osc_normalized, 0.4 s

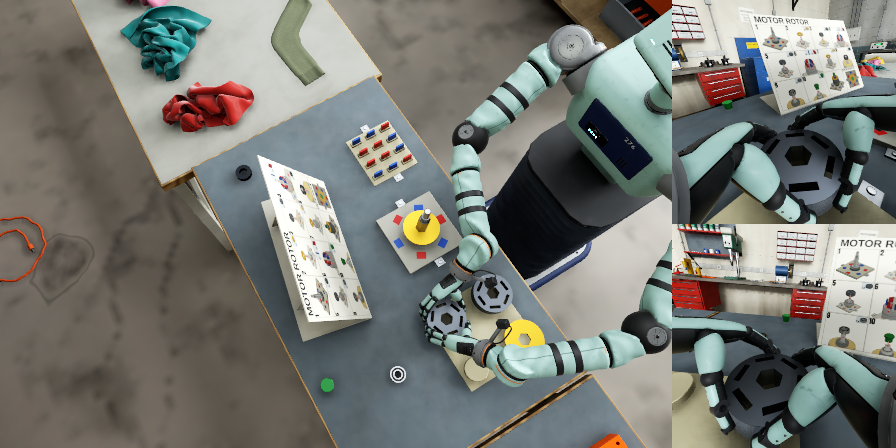R 629 131 36, 20 61 -77, 95 -31 0, 81, tips 10 -10 103, 16 94 100, 2 92 104. L 639 157 37, -24 -60 -77, -93 37 0, 81, tips 9 10 103, 16 -93 101, 2 -91 105. Base. Camera 930 186 1279, -14 -31 -94, -86 50 -4

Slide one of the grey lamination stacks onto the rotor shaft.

[-0.103, -0.317, 0.356, -0.004, 0.011, 0.237, -0.86, 0.013, -0.007, 0.003, 0.001, 0.006, 0.000, 0.000, -0.010, 0.004, -0.122, -0.314, 0.349, -0.002, -0.007, 0.236, -0.85, 0.012, 0.005, 0.003, 0.000, 0.000, 0.000, 0.005, 0.008, 0.005, 0.000, 0.000, 0.000]
